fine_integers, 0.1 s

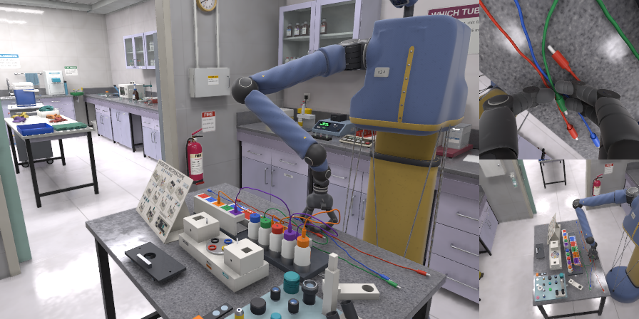R 479 -138 4, 0 0 -100, 61 -79 0, 8, tips 0 -19 157, 15 2 160, -15 21 159. Base. Camera 1669 499 690, -71 -65 -27, -68 74 -1
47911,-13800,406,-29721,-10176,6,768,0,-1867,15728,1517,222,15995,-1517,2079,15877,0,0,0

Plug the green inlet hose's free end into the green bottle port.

47954,-13765,205,-29720,-10166,-10,0,0,-1254,15456,1517,-292,15624,-1517,1640,15711,-7,-2,-3
